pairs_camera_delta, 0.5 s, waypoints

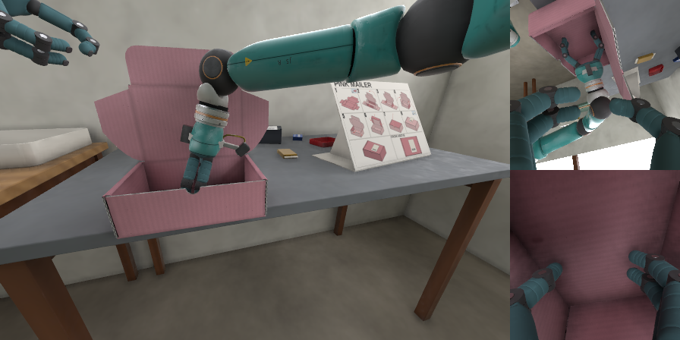R -123 49 384, -28 92 28, 11 32 -94, 78, tips 0 -48 145, 12 47 146, -12 47 147. L -274 -180 290, 72 57 39, 5 -60 80, 30, tips 0 24 130, 12 -23 131, -12 -23 131. Base. Camera 203, 0 -93 -36

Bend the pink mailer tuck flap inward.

R: position x=+1 y=+9 z=+2 rotation rx=+0.1 ry=-0.1 rz=+0.0 grip=+1 thumb thumb_x=+0 thumb_y=+0 thumb_z=+0 index index_x=+0 index_y=-1 index_z=+2 middle middle_x=+0 middle_y=+0 middle_z=+0 | L: position x=+10 y=-36 z=+44 rotation rx=-13.7 ry=-4.3 rz=-26.0 grip=+1 thumb thumb_x=+0 thumb_y=+0 thumb_z=+0 index index_x=+0 index_y=+0 index_z=+0 middle middle_x=+0 middle_y=+0 middle_z=+0 | base forward=+0 left=+0 turn_left=+0.0
